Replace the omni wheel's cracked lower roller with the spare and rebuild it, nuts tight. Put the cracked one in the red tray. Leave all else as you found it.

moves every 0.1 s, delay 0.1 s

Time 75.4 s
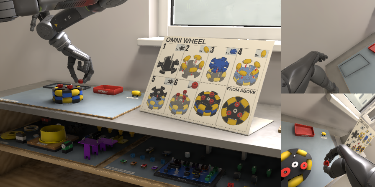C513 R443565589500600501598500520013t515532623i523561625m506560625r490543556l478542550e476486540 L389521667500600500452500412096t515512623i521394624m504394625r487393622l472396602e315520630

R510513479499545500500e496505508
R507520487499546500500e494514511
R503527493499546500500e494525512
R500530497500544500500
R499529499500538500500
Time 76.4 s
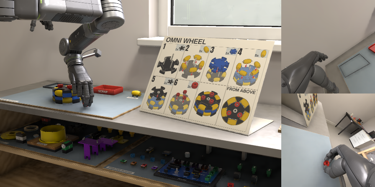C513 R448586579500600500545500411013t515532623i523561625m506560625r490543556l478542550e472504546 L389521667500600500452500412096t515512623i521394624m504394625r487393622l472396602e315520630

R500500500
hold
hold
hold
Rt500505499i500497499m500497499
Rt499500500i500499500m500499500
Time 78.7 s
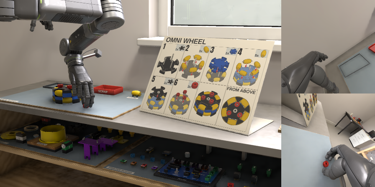C513 R448585580500600500545500411032t515523625i524571625m506570626r490541565l479539559e473503546 L389522667500600500452500412096t515512623i521394624m504394625r487393622l472396602e315520630

R499469499e501473500
R500465499e501470499
R498468501500504500500e501475498
R496472503500511500500e498478501
R493481507500521500500e495485506
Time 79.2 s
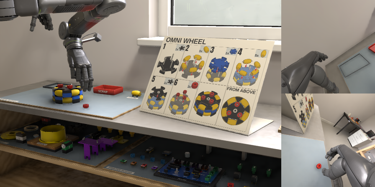C513 R447569580500600500542500409033t515523625i524571625m506571626r490540566l479539559e474491545 L389522667500600500452500412096t515512623i521394624m504394625r487393622l472396602e315520630

R489489511500532500500e495497507
R485495514500540500500e496505506
R484498515500544501500
R484499514500544501500
R484500514500545500500
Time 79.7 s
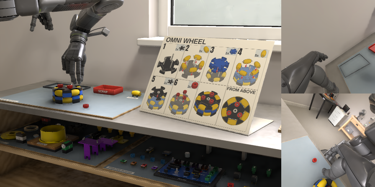C513 R440565587500600500478500402033t515523625i524571625m506571626r490540566l479539559e471489547 L389522667500600500452500412096t515512623i521394624m504394625r487393622l472396602e315520630

R484499515501545500500
R484499515501545500500
R484499515501546500500
R484500515501546500500
R484500515501545501500
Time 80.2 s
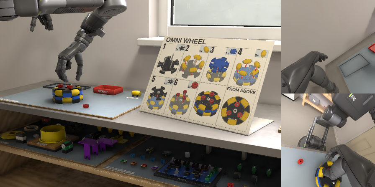C513 R432565595501600500413501450033t515523625i524571625m506571626r490540566l479539559e475493543 L389522667500600500452500412096t515512623i521394624m504394625r487393622l472396602e315520630

R483499514501545501500
R484499514501545500500
R484499515501546500500
R484499514501544500500
R484499513501542500500
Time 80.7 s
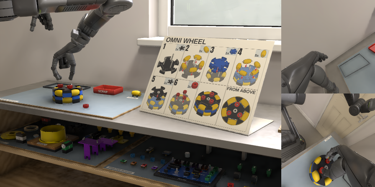C513 R424565603500600499405501530033t515523625i524571625m506571626r490540566l479539559e479490535 L389522667500600500452500412096t515512623i521394624m504394625r487393622l472396602e315520630

R486499511502534500500
R490498507502523500500
R495499503501513500500
R498499501500506500500
R498499499500502500500
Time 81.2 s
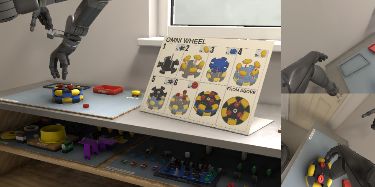C513 R419565608500600500428500569033t515523625i524571625m506571626r490540566l479539559e475476538 L388522667500600500452500412096t515512623i521394624m504394625r487393622l472396602e315520630

R499499499
hold
hold
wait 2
R500503499
R499508500
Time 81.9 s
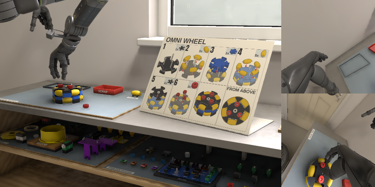C513 R419565608500600500429500570033t515523625i524571625m506571626r490540566l479539559e475475538 L389522667500600500452500412096t515512623i521394624m504394625r487393622l472396602e315520630

R499514500
R500516499
R500512499
R499506499
hold
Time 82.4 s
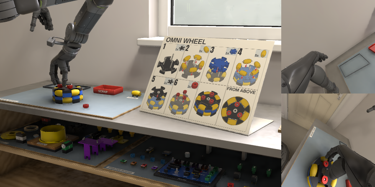C513 R419572608500600500428500570033t515523625i524571625m506571626r490540566l479539559e474478541 L389522667500600500452500412096t515512623i521394624m504394625r487393622l472396602e315520630

hold
hold
R500499500t500507500i500494500m500495500
Ri500490500
R500499499500499500500t500506500i500495500m500494500
Rt500505500i500495500m500494500
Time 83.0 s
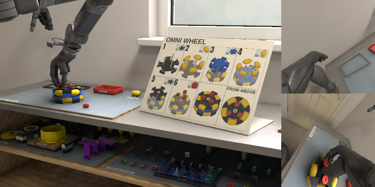C513 R419572608500600500428500570021t515528625i524564626m506566626r490540566l479539559e474479541 L389522667500600500452500412096t515512623i521394624m504394625r487393622l472396602e315520630

R500499499500498500500t500503499i500498499m500498499
Rt500508498i499495499m500497499r500500498l500500499
R500499499500497500500t501513496i499493498m500495497r500500497l500500497
R499499500500494500500
R499499500500487500500i499493498m500495498r500500497l501501497
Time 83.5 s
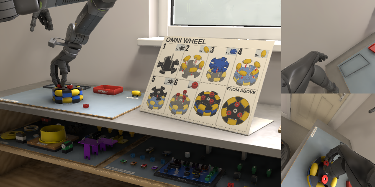C513 R419572608500600500425500566014t516533624i524561625m506562625r490540564l479539557e475481540 L389522667500600500452500412096t515512623i521394624m504394625r487393622l472396602e315520630

R499498499501478500500t500509497i499495498m500497499r500500497
R500499499501468500500t500511497i499494498m500496499l501501498
R500499499500460500500t500509498i499495499m500497499r500500497l500500498
R500499500500452500500m500496499l500500498
R499499500500446500500t500510497i499493498m500495498r500501497l500500498
